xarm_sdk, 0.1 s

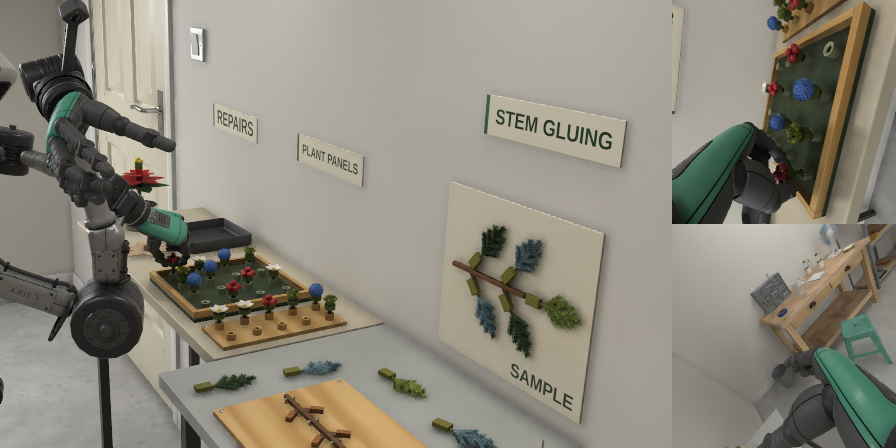R 358 -451 1224, 73 -58 -35, -65 -75 -10, 96, tips 15 -12 123, 21 106 124, 4 106 125, -13 107 122, -28 104 102. L 495 273 849, 15 52 -84, -96 27 -1, 6, tips 16 -33 124, 16 -63 125, 7 -45 62, -11 -43 56, -22 -42 51. Base. Camera 271 -1342 1414, 32 90 -28, 94 -33 3
right.set_servo_cartesian([357.6, -451.3, 1223.6, -163.8, -68.6, -56.0])
right.set_gripper_position(850)
right.move_thumb(14.9, -12.1, 123.1)
right.move_index(21.1, 105.7, 124.2)
right.move_middle(3.9, 106.3, 125.3)
right.move_ring(-12.6, 106.7, 121.6)
right.move_little(-28.1, 104.4, 102.2)
left.set_servo_cartesian([495.1, 273.3, 849.3, -179.6, 32.5, -105.2])
left.set_gripper_position(55)
left.move_thumb(16.0, -32.7, 124.0)
left.move_index(16.0, -62.5, 125.4)
left.move_middle(6.6, -45.2, 62.2)
left.move_ring(-10.5, -43.2, 55.7)
left.move_little(-21.8, -42.0, 50.9)
base.move(0.0, 0.0, 0.0)

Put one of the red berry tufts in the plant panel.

right.set_servo_cartesian([357.7, -451.2, 1223.6, -163.7, -68.6, -56.0])
left.set_servo_cartesian([494.4, 273.3, 842.9, -179.1, 32.7, -104.9])
left.set_gripper_position(0)
left.move_thumb(18.3, -51.4, 117.2)
left.move_index(18.9, -42.5, 118.3)
left.move_middle(6.6, -44.7, 62.5)
left.move_ring(-10.4, -42.8, 55.9)
left.move_little(-21.4, -41.9, 50.9)
base.move(0.0, -0.1, 0.0)
